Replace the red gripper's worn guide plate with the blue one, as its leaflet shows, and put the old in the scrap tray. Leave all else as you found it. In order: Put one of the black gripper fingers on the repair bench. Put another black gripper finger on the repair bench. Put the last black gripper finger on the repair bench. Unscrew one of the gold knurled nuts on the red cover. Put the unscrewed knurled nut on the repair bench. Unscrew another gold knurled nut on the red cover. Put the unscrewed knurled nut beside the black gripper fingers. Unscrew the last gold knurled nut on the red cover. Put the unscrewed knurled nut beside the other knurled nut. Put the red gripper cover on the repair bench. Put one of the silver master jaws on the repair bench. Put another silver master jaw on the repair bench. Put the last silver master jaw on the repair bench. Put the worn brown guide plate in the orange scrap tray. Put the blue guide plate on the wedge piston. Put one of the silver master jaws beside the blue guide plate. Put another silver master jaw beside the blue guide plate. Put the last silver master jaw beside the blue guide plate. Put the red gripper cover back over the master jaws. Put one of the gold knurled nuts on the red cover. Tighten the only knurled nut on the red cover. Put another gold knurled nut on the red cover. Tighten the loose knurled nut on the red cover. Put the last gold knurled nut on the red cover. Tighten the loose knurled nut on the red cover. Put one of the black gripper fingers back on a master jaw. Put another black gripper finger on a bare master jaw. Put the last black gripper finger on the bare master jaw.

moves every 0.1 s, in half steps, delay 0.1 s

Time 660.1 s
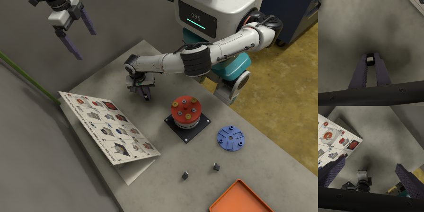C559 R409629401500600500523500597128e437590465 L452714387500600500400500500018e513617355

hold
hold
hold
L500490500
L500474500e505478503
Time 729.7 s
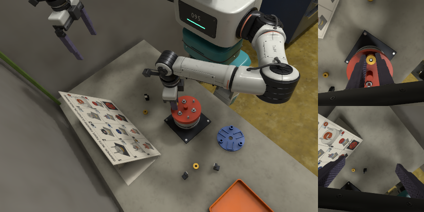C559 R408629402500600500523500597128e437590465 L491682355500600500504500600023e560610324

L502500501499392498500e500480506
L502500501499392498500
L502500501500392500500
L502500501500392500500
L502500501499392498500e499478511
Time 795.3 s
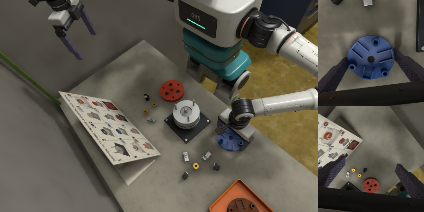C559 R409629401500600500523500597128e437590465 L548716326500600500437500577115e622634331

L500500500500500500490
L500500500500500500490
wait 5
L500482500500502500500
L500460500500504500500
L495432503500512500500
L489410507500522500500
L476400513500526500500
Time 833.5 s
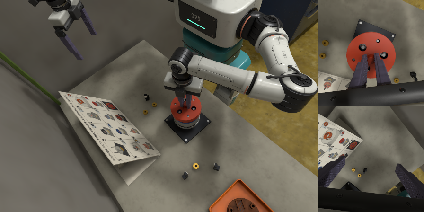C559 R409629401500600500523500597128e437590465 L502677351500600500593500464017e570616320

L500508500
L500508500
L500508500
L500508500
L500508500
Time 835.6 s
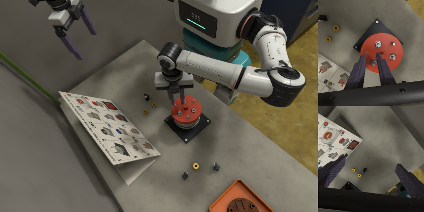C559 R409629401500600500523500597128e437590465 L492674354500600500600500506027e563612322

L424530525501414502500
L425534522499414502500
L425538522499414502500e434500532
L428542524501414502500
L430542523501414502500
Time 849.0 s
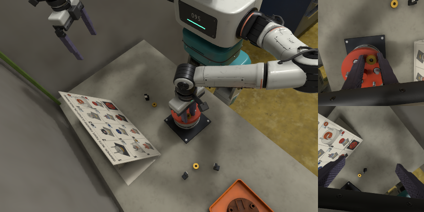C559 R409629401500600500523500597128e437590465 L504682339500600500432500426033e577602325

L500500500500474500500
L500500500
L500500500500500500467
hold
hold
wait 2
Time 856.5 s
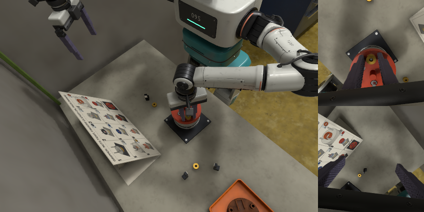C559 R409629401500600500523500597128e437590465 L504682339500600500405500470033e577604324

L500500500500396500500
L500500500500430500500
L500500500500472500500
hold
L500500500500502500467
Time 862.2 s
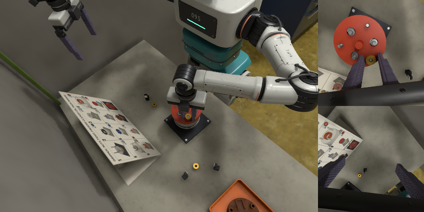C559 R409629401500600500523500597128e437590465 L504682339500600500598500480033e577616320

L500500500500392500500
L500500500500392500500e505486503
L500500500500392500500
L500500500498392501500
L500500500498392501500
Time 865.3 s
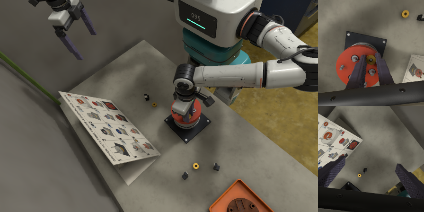C559 R409629401500600500523500597128e437590465 L504682339500600500449500414023e577601325

L501500502500602500500
L501500502500608500500
L501500502500610500500e501510496
L501500502500610500500
L502500501500610500500
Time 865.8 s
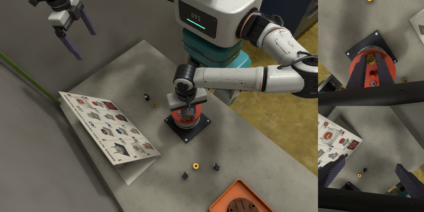C559 R409629401500600500523500597128e437590465 L504682339500600500401500489023e577605323

L502500501500608500500
L502500501500608500500e499508498
L502500501500610500500
L502500501500610500500
L502500501500608500500
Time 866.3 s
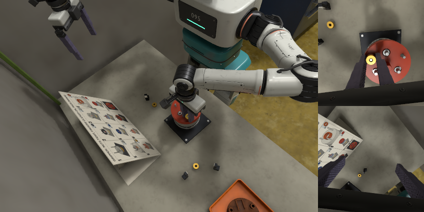C559 R408629401500600500523500597128e437590465 L504682339500600500432500573023e577608322

L502500501500608500500
L502500501500610500500e499508498
L502500501500610500500
L502500499500608500500
L502500499500608500500
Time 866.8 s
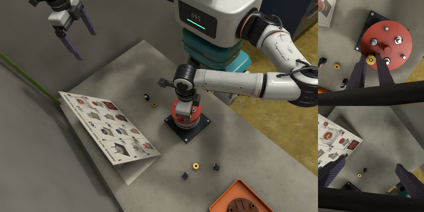C559 R408629401500600500523500597128e437590465 L504682339500600500539500592023e577612321

L502500499500610500500e499506498
L502500499500608500500
L502500499500608500500
L502500499498608501500
L502500499500608500500e500502500
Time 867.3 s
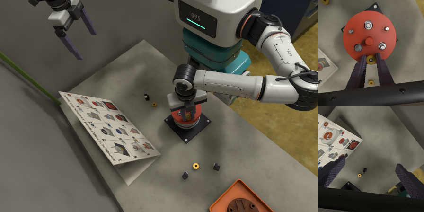C559 R408629401500600500523500597128e437590465 L504682339500600500599500513023e577615320

L502500499500608500500
L502500499500608500500
L502500499500608500500
L500500500500610500500e499506498
L500500500500610500500
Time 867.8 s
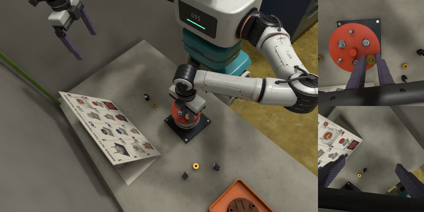C559 R408629401500600500523500597128e437590465 L504682339500600500570500428024e577618319

L500500500500608500500
L500502500500574500500
L500502500500530500500
hold
hold
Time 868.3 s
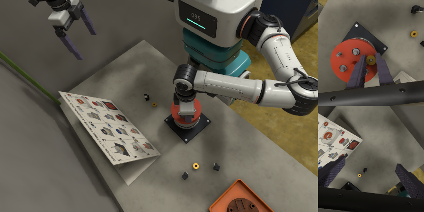C559 R409629401500600500523500597128e437590465 L504682339500600500494500400024e576619319

L500500500500502500514
L500500500500502500510
hold
hold
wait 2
L498494501
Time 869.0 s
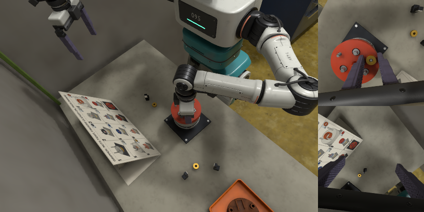C559 R409629401500600500523500597128e437590465 L504682339500600500493500400033e576619319

L498480501
L501468496500490500500
L502466485500462500500e507480504
L502476470500436500500e509484504
L503494456500422500500e513496501
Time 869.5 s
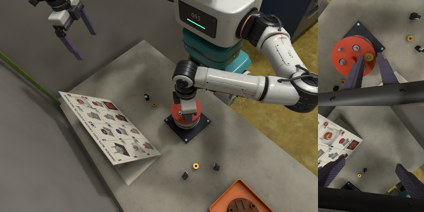C559 R409629401500600500523500597128e437590465 L504677338500600500505500400033e577617320

L505512449500416500500e516500500
L505522449500416500500
L503524451500416500500
L503528451498414501500
L503530451498414501500
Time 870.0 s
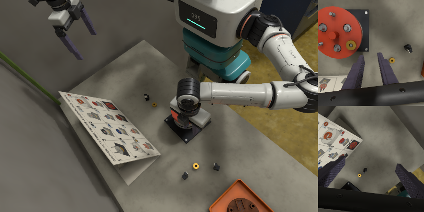C559 R409629401500600500523500597128e437590465 L506680323500600500580500440033e580617320

L504530453500416500500
L504532453500416500500e504506499
L504532453498414501500
L503532456498414501500
L503534456500416500500
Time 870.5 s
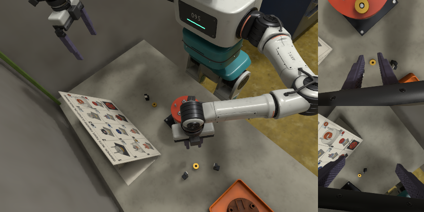C559 R409629401500600500523500597128e437590465 L507689310500600500598500519033e582620319

L503534456500416500500
L503536458498414501500
L504536462498420501500e496506499
L502532470500432500500
L501524479500450500500
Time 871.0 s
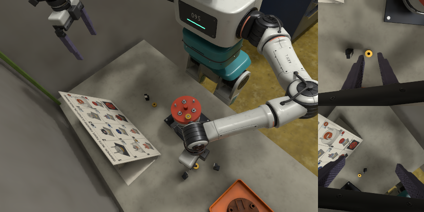C559 R409629401500600500523500597128e437590465 L508699299500600500556500583033e580623318

L502512491498476501500
hold
L500498500
hold
L500506500
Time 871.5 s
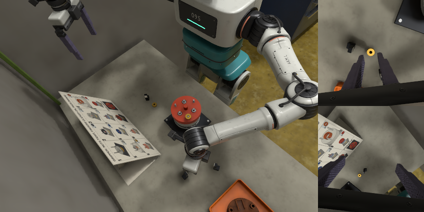C559 R409629402500600500523500597128e437590465 L508701297500600500541500591033e580624318

L500524500
L500540500
L498554501
L498554501
L500540500
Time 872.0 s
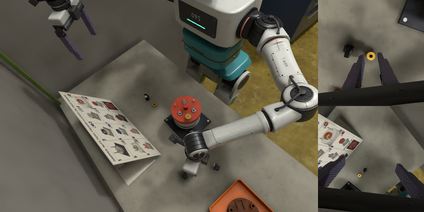C559 R409629401500600500523500597128e437590465 L508711297501600500541500591033e579627318

L500524500
L500510500
hold
L500500500500500500467
hold
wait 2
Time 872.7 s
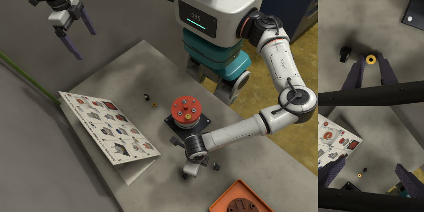C559 R409629401500600500523500597128e437590465 L508715297500600500541500591033e578630318

hold
hold
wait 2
L500484500500496500500
L500466500500486500500
L499442504501460502500
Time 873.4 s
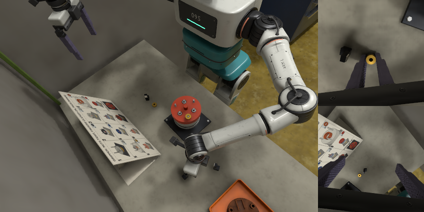C559 R409629401500600500523500597128e437590465 L508714297500600500540500592023e578629318

L501426512500434500500e509462504
L502420522500420500500
L503422532502416499500
L504428545502414499500
L502434555500414500500
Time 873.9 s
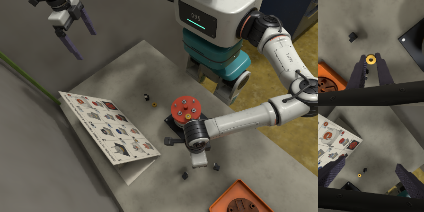C559 R408629402500600500523500597128e437590465 L508695302499600500481500598023e582621319

L503444565499414498500
L505452571502414499500
L506460575502414499500e506472507
L507468579502414499500e502470508
L506476583502416499500e498476507
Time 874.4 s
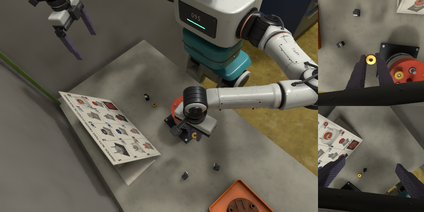C559 R409629401500600500523500597128e437590465 L509680320500600499415500552023e585614321

L504482584502414499500e494474508
L504486586502414499500
L504490586502414499500
L504496584502416499500
L505504579502422499500
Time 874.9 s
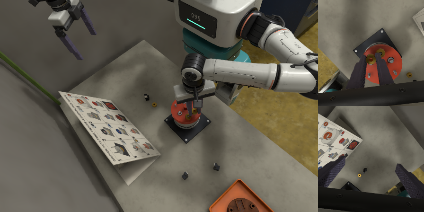C559 R409629401500600500523500597128e437590465 L510675343500600499404499473023e583607323

L504510561502438499500
L502512539502458499500
L501508518502478499500
hold
hold
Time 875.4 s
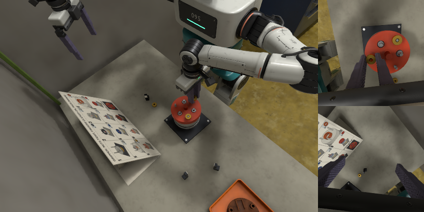C559 R409629401500600500523500597128e437590465 L511677358500600500428500430023e578602324

L500498500501500502500
hold
L500500500
Le499492504
L500502500
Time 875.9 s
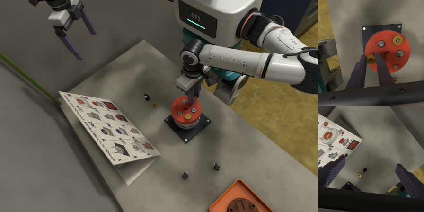C559 R409629401500600500523500597128e437590465 L511677358500600500429500430023e578603324

L500504500
L500506500
L500506500
L500508500
L500508500
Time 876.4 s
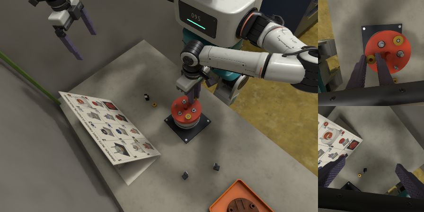C559 R409629401500600500523500597128e437590465 L511678358500600500429500430023e578602324

L500510500
L500510500
L500510500
L500510500
hold
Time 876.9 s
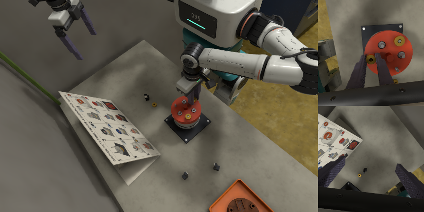C559 R409629401500600500523500597128e437590465 L511681358500600500429500430023e578603324

hold
L500502500500546500500
L500502500500592500500
L500502500500606500500
L500502500500608500500e497510497
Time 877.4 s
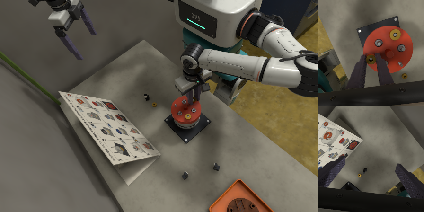C559 R409629401500600500523500597128e437590465 L511681358500600500409500458023e577605323

L500502500500610500500
L500502500500610500500
L500502500500608500500
L500502500500608500500
L500502500500610500500e499510496
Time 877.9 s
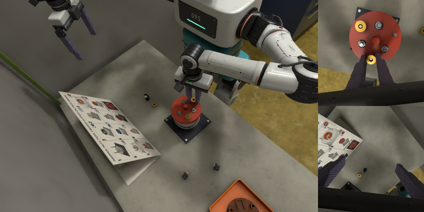C559 R409629401500600500523500597128e437590465 L511681358500600500418500557023e577609322

L500502500500610500500
L500502500500608500500
L500502500500608500500
L500502500500608500500e498508499
L500502500500608500500
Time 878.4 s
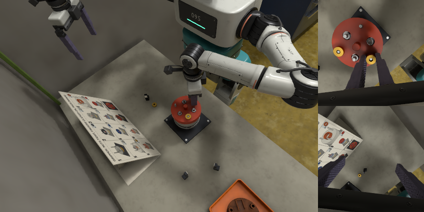C559 R409629401500600500523500597128e437590465 L511681358500600500508500600023e576613320

L500502500500608500500
L500502500500608500500
L500502500500608500500e498508499
L500502500500608500500
L500502500500608500500
